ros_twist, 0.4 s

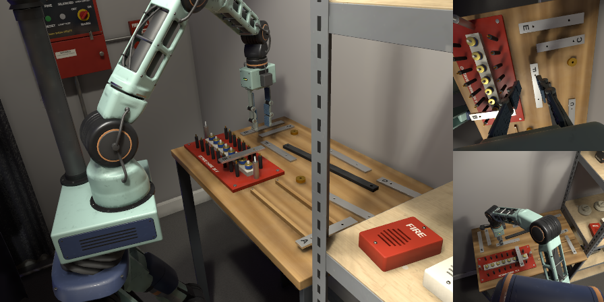R 474 293 93, 0 0 -100, 95 33 0, 41. Base. Camera 109 -840 577, 19 88 -44, 96 -25 -10

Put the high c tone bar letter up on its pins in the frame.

twist: {linear: {x: 0.079, y: 0.092, z: -0.007}, angular: {x: 0.00, y: 0.01, z: 1.45}}
gripper: {position: 0.041}
cmd_vel: {linear: {x: 0.000, y: 0.000}, angular: {z: 0.000}}
